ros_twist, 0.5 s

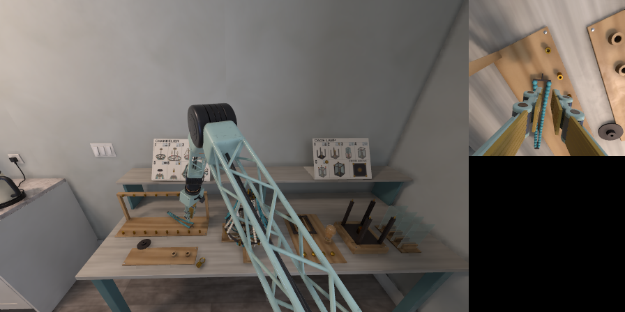R 837 494 115, 10 22 -97, -85 53 3, 18. Base. Camera 72 209 907, 91 -1 -42, -1 -100 0

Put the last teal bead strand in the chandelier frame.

twist: {linear: {x: 0.008, y: 0.034, z: -0.085}, angular: {x: -0.01, y: -0.01, z: -0.06}}
gripper: {position: 0.018}
cmd_vel: {linear: {x: 0.000, y: 0.000}, angular: {z: 0.000}}
